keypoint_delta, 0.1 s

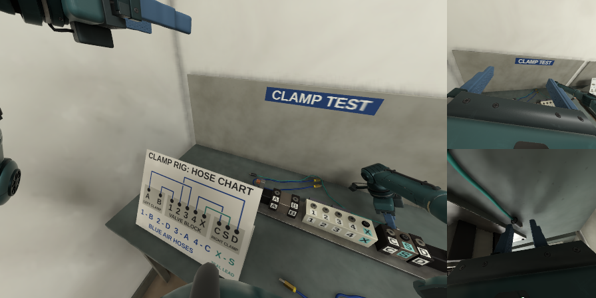R 636 551 301, 44 81 -39, 66 0 75, 34. L -103 -23 317, 66 18 73, 74 3 -67, 110. Base. Camera 579, 0 58 81, 100 0 0

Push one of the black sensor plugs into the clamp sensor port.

R500505500500501500500501500 L500500500 B500500500
